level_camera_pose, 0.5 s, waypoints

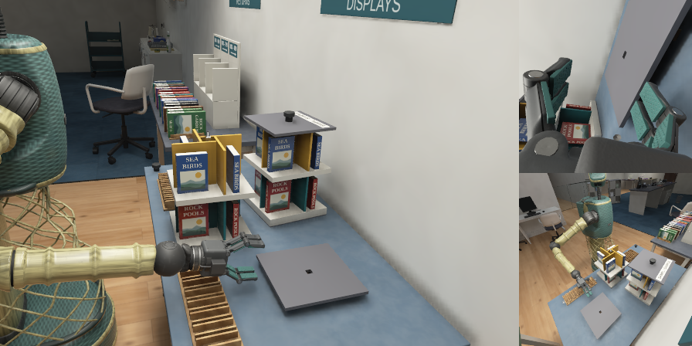R 11 625 893, 94 16 30, -15 99 -5, 88. Base. Camera 725, 1 39 92, 100 -4 0
R503656473594516530485599495088 B500500500

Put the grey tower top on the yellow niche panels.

R504658472594516530484599496088
